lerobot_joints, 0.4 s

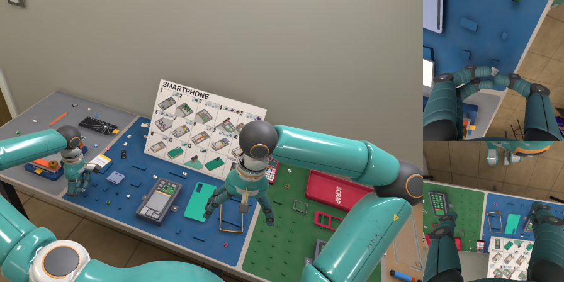R joints 149 68 -67 125 137 -98 6, 287 -103 279, 0 0 -100, 0 100 0, 126, tips 0 -75 146, 12 74 147, -12 74 147. L joints 111 98 -93 105 100 -76 30, 472 416 21, -1 1 -100, -100 -1 1, 1, tips 0 9 128, 12 -11 130, -12 -6 129. Torso joints 377. Base. Camera -171 -46 881, 76 5 -65, 14 -99 9
{"right_j1.pos": 149.1, "right_j2.pos": 68.3, "right_j3.pos": -67.3, "right_j4.pos": 124.8, "right_j5.pos": 136.7, "right_j6.pos": -97.6, "right_j7.pos": 6.1, "right_grip.pos": 100, "right_thumb_x.pos": 0.0, "right_thumb_y.pos": -74.9, "right_thumb_z.pos": 145.6, "right_index_x.pos": 11.5, "right_index_y.pos": 73.6, "right_index_z.pos": 146.7, "right_middle_x.pos": -11.5, "right_middle_y.pos": 73.6, "right_middle_z.pos": 146.7, "left_j1.pos": 111.3, "left_j2.pos": 98.2, "left_j3.pos": -93.4, "left_j4.pos": 104.8, "left_j5.pos": 100.4, "left_j6.pos": -75.7, "left_j7.pos": 29.6, "left_grip.pos": 1, "left_thumb_x.pos": 0.0, "left_thumb_y.pos": 9.5, "left_thumb_z.pos": 128.3, "left_index_x.pos": 11.5, "left_index_y.pos": -11.2, "left_index_z.pos": 130.3, "left_middle_x.pos": -11.5, "left_middle_y.pos": -6.0, "left_middle_z.pos": 128.9, "t1.pos": 377.1, "forward.pos": 0.0, "left.pos": 0.0, "turn_left.pos": 0.0}

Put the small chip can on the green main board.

{"right_j1.pos": 149.1, "right_j2.pos": 68.3, "right_j3.pos": -67.3, "right_j4.pos": 124.8, "right_j5.pos": 136.7, "right_j6.pos": -97.6, "right_j7.pos": 6.0, "right_grip.pos": 100, "right_thumb_x.pos": 0.0, "right_thumb_y.pos": -74.9, "right_thumb_z.pos": 145.6, "right_index_x.pos": 11.5, "right_index_y.pos": 73.6, "right_index_z.pos": 146.8, "right_middle_x.pos": -11.5, "right_middle_y.pos": 73.6, "right_middle_z.pos": 146.8, "left_j1.pos": 114.6, "left_j2.pos": 95.7, "left_j3.pos": -89.9, "left_j4.pos": 103.7, "left_j5.pos": 102.0, "left_j6.pos": -81.6, "left_j7.pos": 25.5, "left_grip.pos": 0, "left_thumb_x.pos": 0.0, "left_thumb_y.pos": 8.2, "left_thumb_z.pos": 127.5, "left_index_x.pos": 11.5, "left_index_y.pos": -9.5, "left_index_z.pos": 129.6, "left_middle_x.pos": -11.5, "left_middle_y.pos": -6.2, "left_middle_z.pos": 128.9, "t1.pos": 377.1, "forward.pos": -0.2, "left.pos": 0.2, "turn_left.pos": 0.0}
